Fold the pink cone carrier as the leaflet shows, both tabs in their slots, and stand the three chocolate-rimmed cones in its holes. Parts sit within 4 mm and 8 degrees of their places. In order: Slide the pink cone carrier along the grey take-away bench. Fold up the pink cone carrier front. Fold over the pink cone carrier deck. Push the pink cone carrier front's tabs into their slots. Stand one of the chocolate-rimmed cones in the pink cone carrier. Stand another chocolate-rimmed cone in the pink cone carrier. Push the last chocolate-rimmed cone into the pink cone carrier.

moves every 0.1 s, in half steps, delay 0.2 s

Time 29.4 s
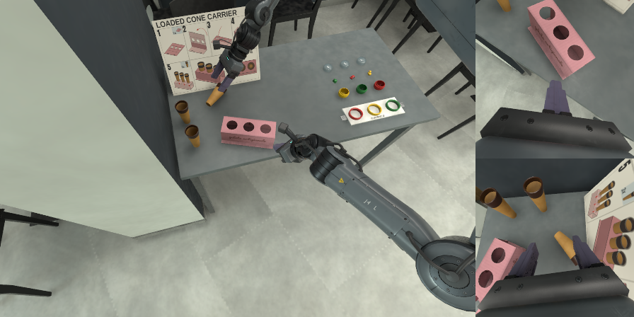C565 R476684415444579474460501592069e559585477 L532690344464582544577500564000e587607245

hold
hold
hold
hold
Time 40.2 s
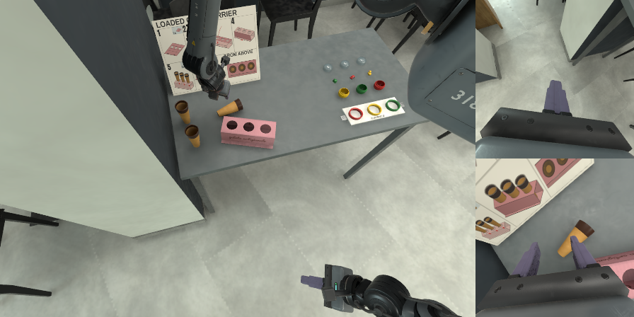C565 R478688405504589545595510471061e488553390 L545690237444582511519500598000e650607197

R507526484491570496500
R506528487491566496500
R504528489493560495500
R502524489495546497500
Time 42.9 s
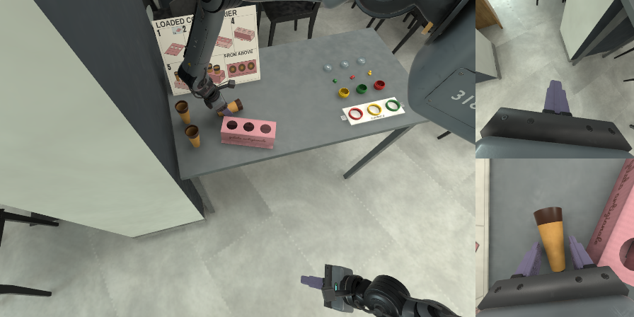C565 R486710402537591517542500409055e489576384 L545690237444582511519500598000e650607197

hold
R500502500
R500500500500500500492
hold
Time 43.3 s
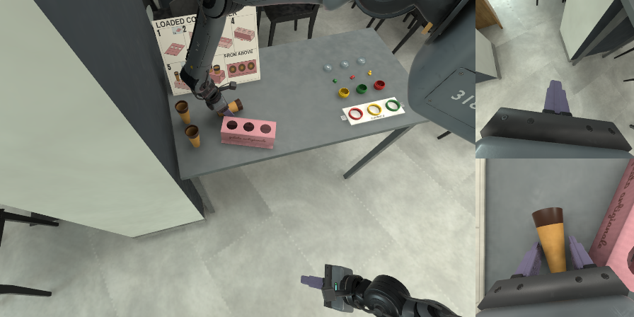C565 R487713402537591517542500409055e490579383 L545690237444582511519500598000e650607197

hold
hold
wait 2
R507500503
R511500506
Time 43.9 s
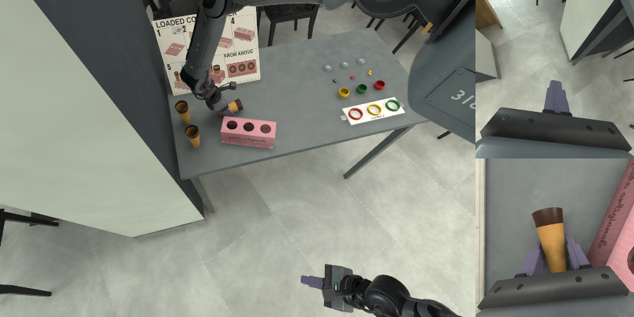C565 R487712402537591517542500409047e490579383 L545690237444582511519500598000e650607197

R518500509
R522500508
R520500509
R518500509
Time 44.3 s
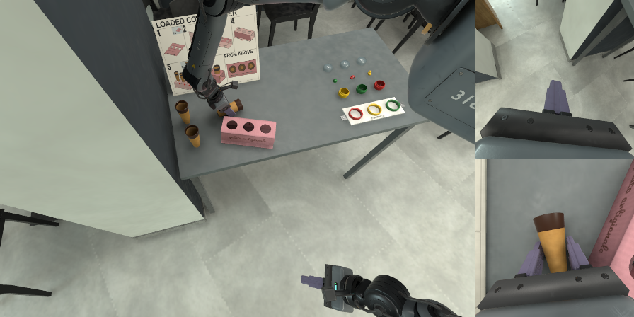C565 R489712404537591517542500409047e490578384 L545690237444582511519500598000e650607197

R514500508
R512498508502500498500
R511494506503500495500
R509490503503500493500
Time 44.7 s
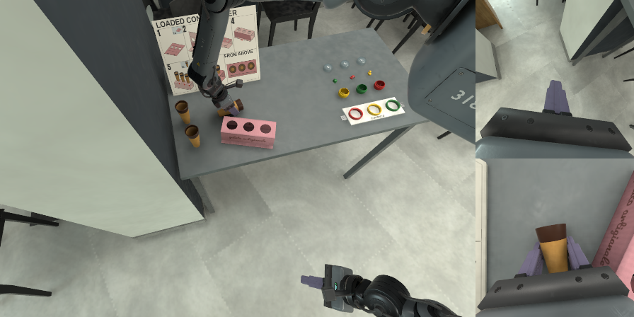C565 R493713405537591517542500409047e491577385 L545690237444582511519500598000e650607197

R506486501
R504484501
R502482502
R500482502498500502500
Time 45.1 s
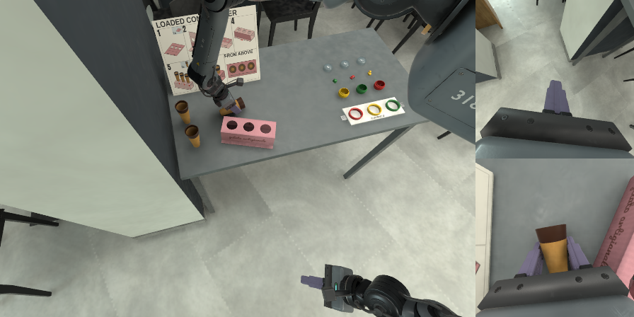C565 R495710406540590519542500409047e490576386 L545690237444582511519500598000e650607197

R500480500499500504500
R500480500499500504500
R498480498497500505500
R500478500
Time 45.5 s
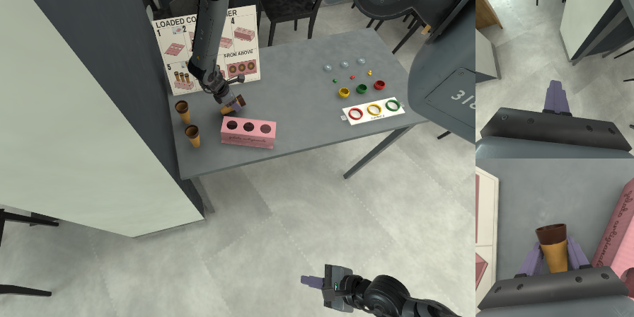C565 R495706407539590518542500409047e490570388 L545690237444582511519500598000e650607197

R500478500498500502500
R500478500497500505500
R500478500497500505500
R500480500499500504500
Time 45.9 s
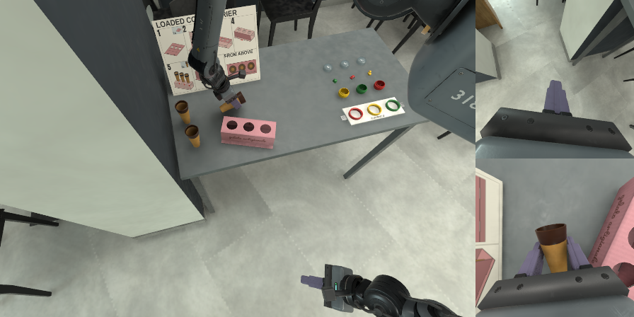C565 R495702406536592517542500409047e489564389 L545690237444582511519500598000e650607197

R498484498
R500488500498500502500
hold
hold
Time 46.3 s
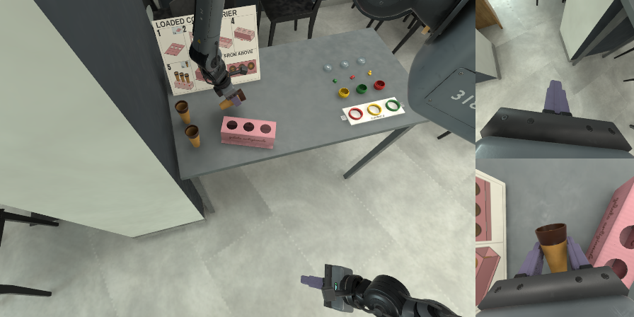C565 R495697406533593516543500409047e489557391 L545690237444582511519500598000e650607197

hold
hold
hold
hold
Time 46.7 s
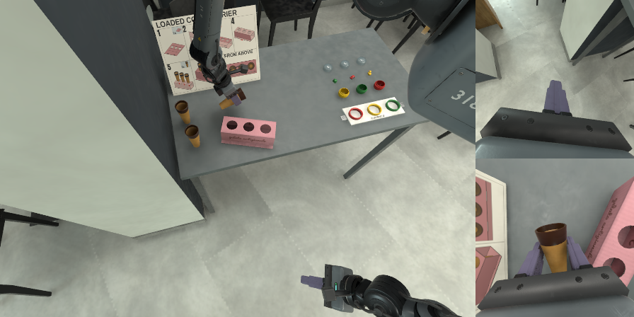C565 R495697406532593515543500409047e489557391 L545690237444582511519500598000e650607197

hold
hold
hold
hold
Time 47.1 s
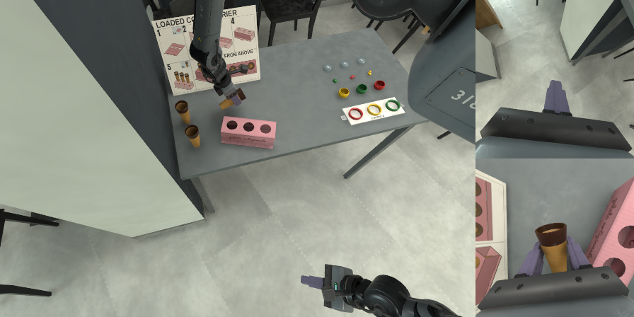C565 R495697406532593515543500409047e489557391 L545690237444582511519500598000e650607197

hold
hold
hold
hold
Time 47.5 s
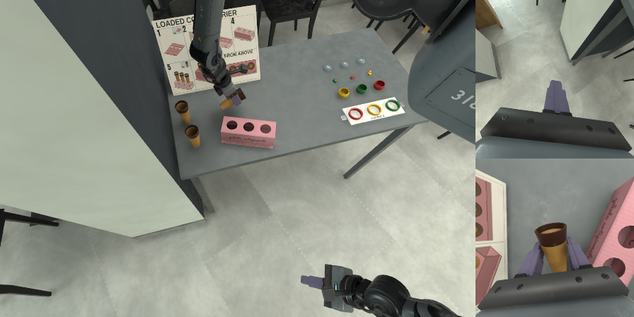C565 R495697406532593515543500409047e489557391 L545690237444582511519500598000e650607197

hold
hold
hold
hold
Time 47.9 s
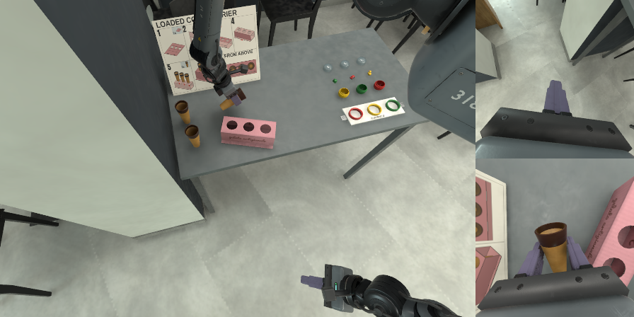C565 R495697406532593515543500409047e489557391 L545690237444582511519500598000e650607197

hold
hold
hold
hold
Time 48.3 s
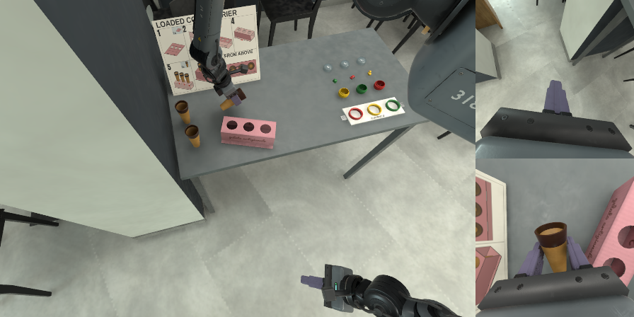C565 R495697406532593515543500409047e489557391 L545690237444582511519500598000e650607197

hold
hold
hold
hold
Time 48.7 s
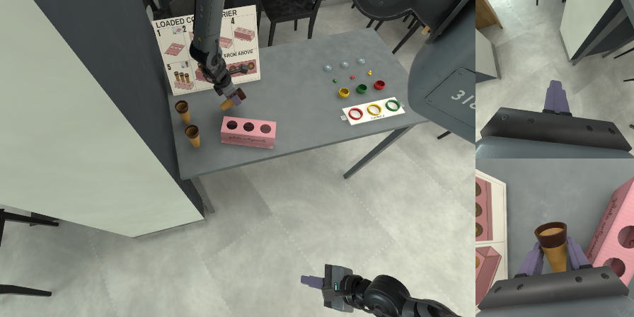C565 R495697406532593515543500409047e489557391 L545690237444582511519500598000e650607197

hold
hold
hold
hold
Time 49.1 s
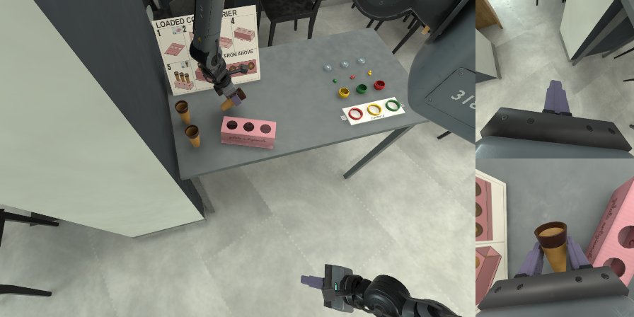C565 R495697406532593515543500409047e489557391 L545690237444582511519500598000e650607197

hold
hold
hold
hold
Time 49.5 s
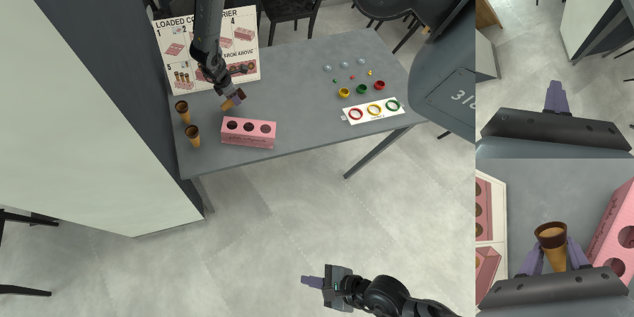C565 R495697406532593515543500409047e489557391 L545690237444582511519500598000e650607197

hold
hold
hold
hold
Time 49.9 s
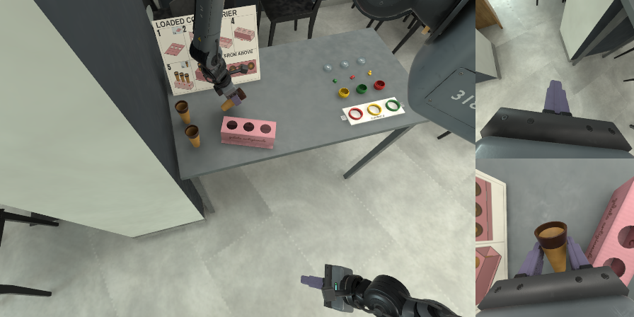C565 R495697406532593515543500409047e489557391 L545690237444582511519500598000e650607197

hold
hold
hold
hold
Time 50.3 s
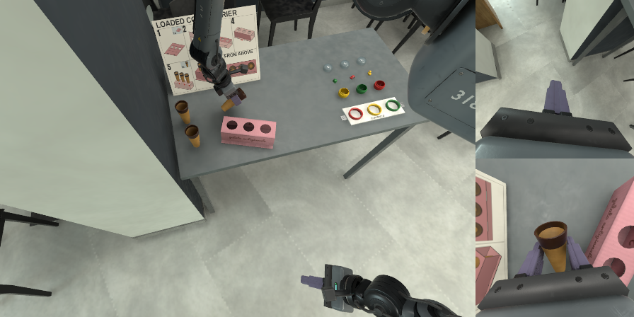C565 R495697406532593515543500409047e489557391 L545690237444582511519500598000e650607197

hold
hold
hold
hold
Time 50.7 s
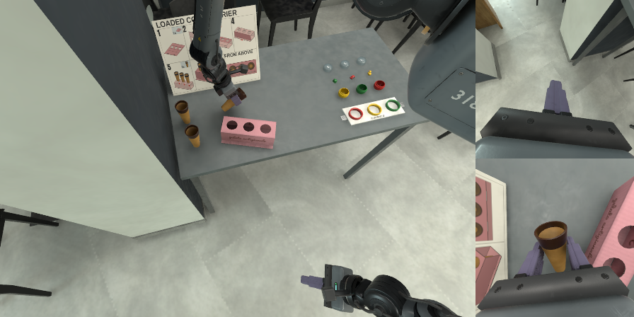C565 R495697406532593515543500409047e489557391 L545690237444582511519500598000e650607197

hold
hold
hold
hold
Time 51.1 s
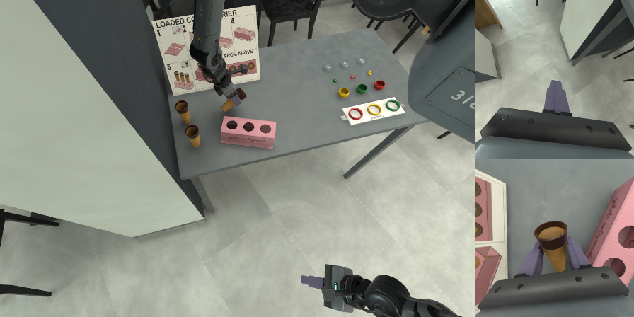C565 R495697406532593515543500409047e489557391 L545690237444582511519500598000e650607197

hold
hold
hold
hold
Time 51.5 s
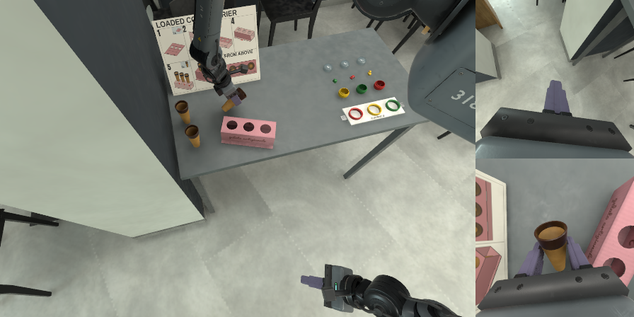C565 R495697406532593515543500409047e489557391 L545690237444582511519500598000e650607197

hold
hold
hold
hold
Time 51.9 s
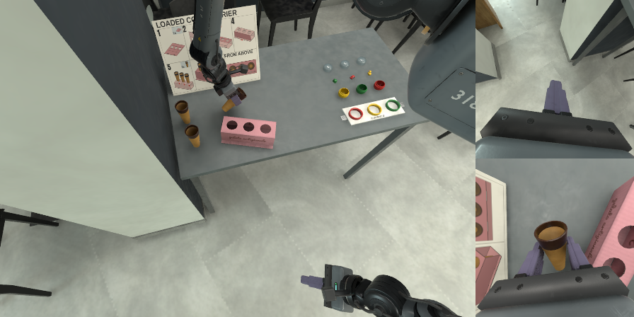C565 R495697406532593515543500409047e489557391 L545690237444582511519500598000e650607197

hold
hold
hold
hold
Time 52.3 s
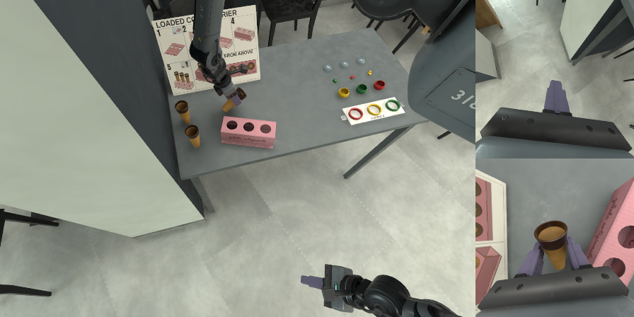C565 R495697406532593515543500409047e489557391 L545690237444582511519500598000e650607197

hold
hold
hold
hold
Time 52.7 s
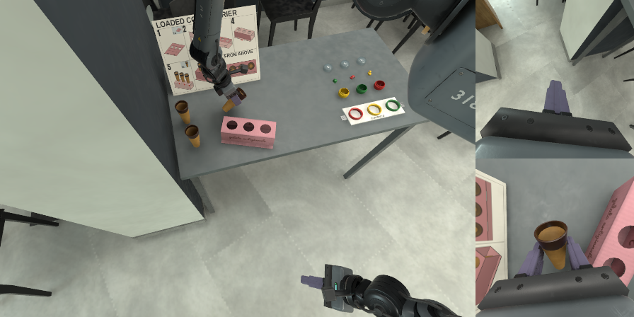C565 R495697406532593515543500409047e489557391 L545690237444582511519500598000e650607197

hold
hold
hold
hold
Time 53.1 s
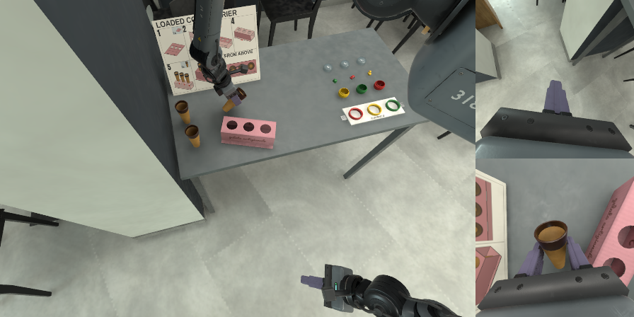C565 R495697406532593515543500409047e489557391 L545690237444582511519500598000e650607197

hold
hold
hold
hold
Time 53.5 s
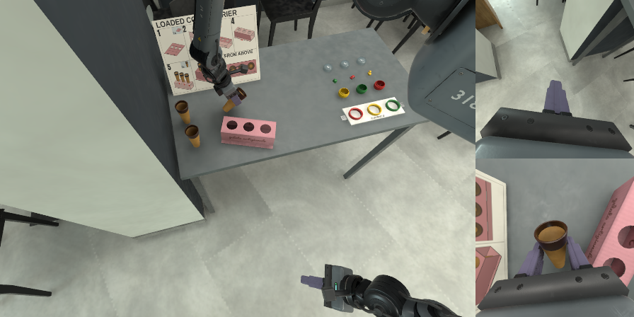C565 R495697406532593515543500409047e489557391 L545690237444582511519500598000e650607197

hold
hold
hold
hold
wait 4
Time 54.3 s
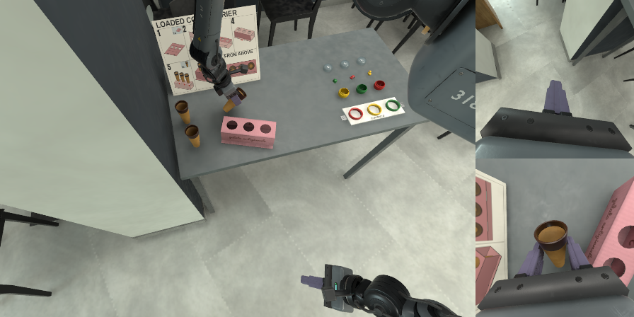C565 R495697406532593515543500409047e489557391 L545690237444582511519500598000e650607197

hold
hold
hold
hold
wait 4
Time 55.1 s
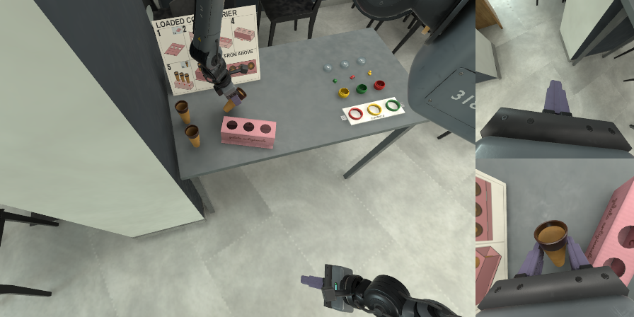C565 R495697406532593515543500409047e489557391 L545690237444582511519500598000e650607197

hold
hold
hold
hold
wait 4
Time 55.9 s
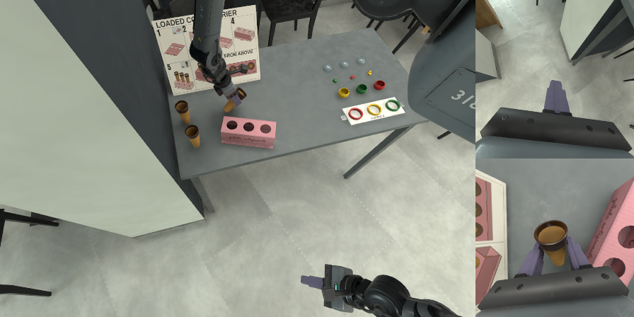C565 R495697406532593515543500409047e489557391 L545690237444582511519500598000e650607197

hold
hold
hold
hold
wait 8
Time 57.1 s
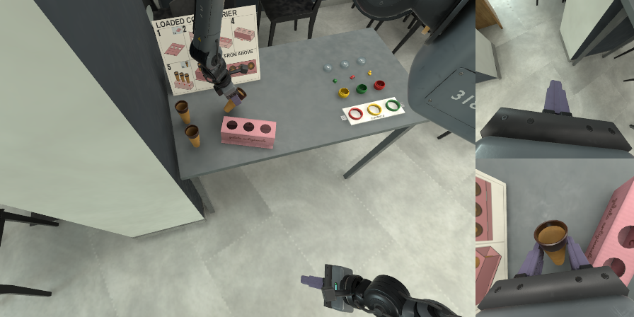C565 R495697406532593515543500409047e489557391 L545690237444582511519500598000e650607197

hold
hold
hold
hold
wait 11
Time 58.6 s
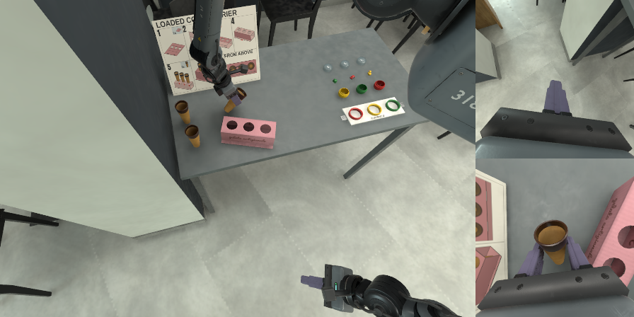C565 R495697406532593515543500409047e489557391 L545690237444582511519500598000e650607197

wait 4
R500492500
R500484500
R498474500
R500466500500498500500
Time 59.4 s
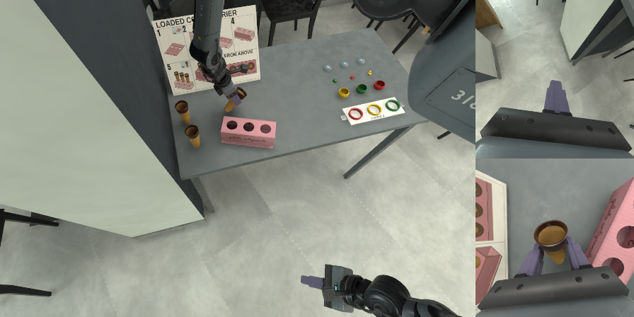C565 R495695406532593515543500409047e489557391 L545690237444582511519500598000e650607197

R500464500500488500500
R502466498500480500500
R501470496500474498500
R502472498500468498500
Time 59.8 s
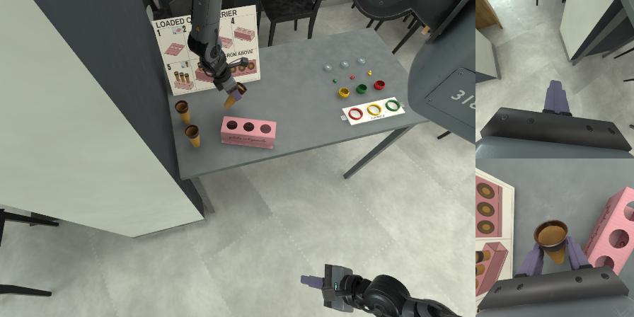C565 R495688406531593517548500412047e489550391 L545690237444582511519500598000e650607197

R501474496500464500500
R503476493502464500500
R502478487502466498500
R499478486502466498500
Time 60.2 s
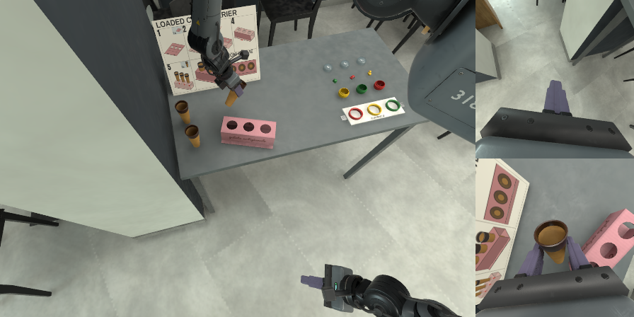C565 R495682405526593525568500427047e489543391 L545690237444582511519500598000e650607197

R499482484500464500500
R501484482500466500500
R501486482502466500500
R499490482502466500500
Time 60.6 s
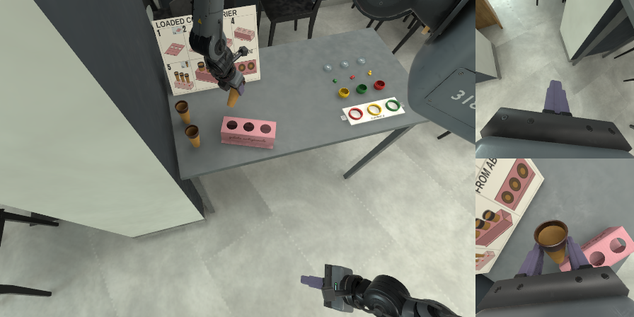C565 R495677402519593532585500448047e489539391 L545690237444582511519500598000e650607197

R501494482500466500500
R501496482500464500500
R499496482500464500500
R499498482502466500500
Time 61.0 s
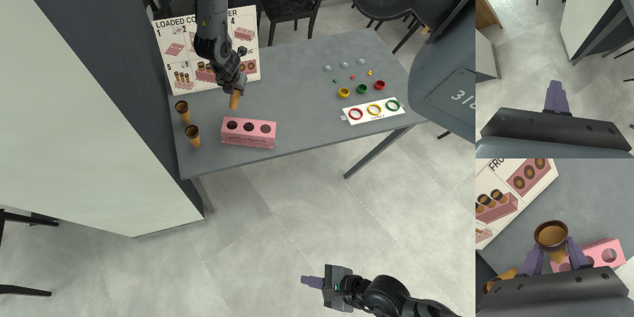C565 R495675398510593536596500473047e489538391 L545690237444582511519500598000e650607197

R501500484502466500500
R503500483500466500500
R501500484500466500500
R499500484500464500500
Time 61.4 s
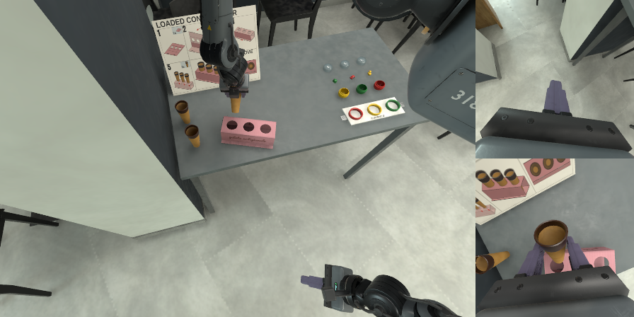C565 R495675394500592539600500499047e488539391 L545690237444582511519500598000e650607197

R499500484500464500500
R501500484502466502500
R501500484502466502500
R501500484500466500500
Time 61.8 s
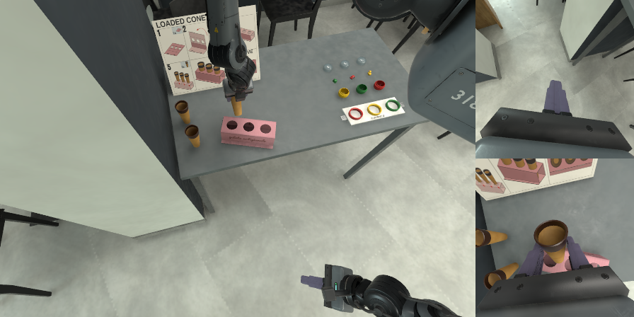C565 R495675390488592538595500530047e488540390 L545690237444582511519500598000e650607197

R499500486500466500500
R499500484500464502500
R499500486500464502500
R499500486500466500500
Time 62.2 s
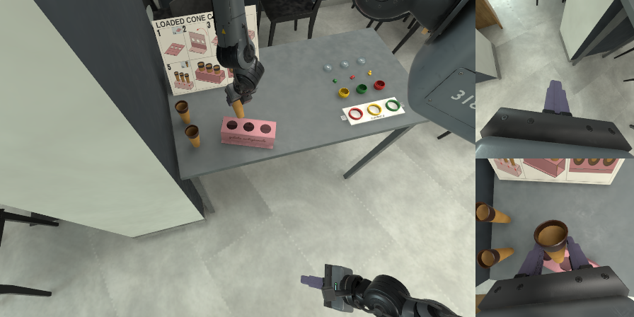C565 R495675386480592534586500551047e488540390 L545690237444582511519500598000e650607197

R497502484502466502500
R497502484503466506500
R499502486506466509500
R498502488508466511500
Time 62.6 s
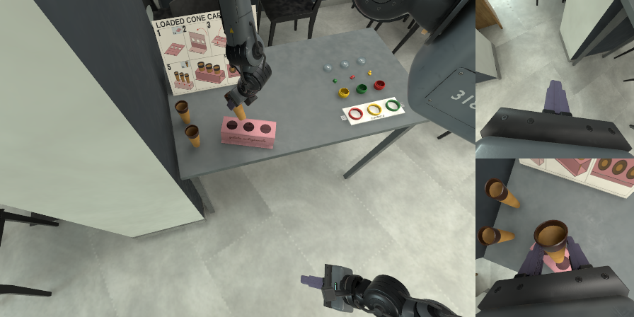C565 R495675383470591529569500572047e488541390 L545690237444582511519500598000e650607197

R498504486506468513500
R498504486507470515500
R496502489507472517500
R494502489507472517500
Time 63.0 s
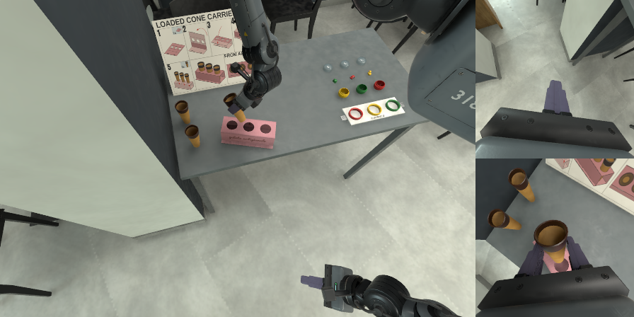C565 R494676380456586525549500587047e488546391 L545690237444582511519500598000e650607197

R494502491507472519500
R494502489506472519500
R496502489503474518500
R495502493502480514500e533546516
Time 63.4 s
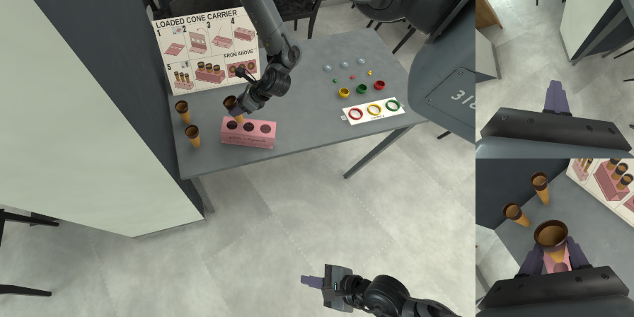C565 R494676378441579519530500595047e493562394 L545690237444582511519500598000e650607197

R499504492500484512500e541530527
R499502494500484510500e551516537
R495500495502482512500e558512540
R493498497503476518500e562516538
